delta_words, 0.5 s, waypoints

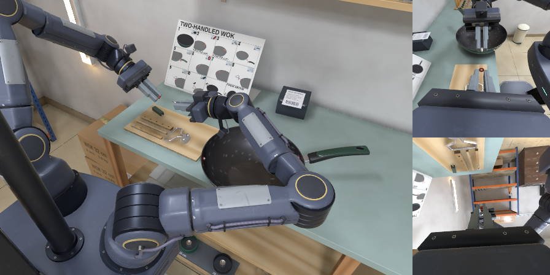R -85 543 754, -82 30 49, -51 0 -86, 8. L -165 543 804, 73 55 -41, -54 10 -83, 11. Base. Camera 746, 0 67 74, 100 0 0

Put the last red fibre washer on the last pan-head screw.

R right 0 tipaway 0 close 2 L right 36 up 3 near 25 tipnear 8 ccw 2 close 2 B500500500
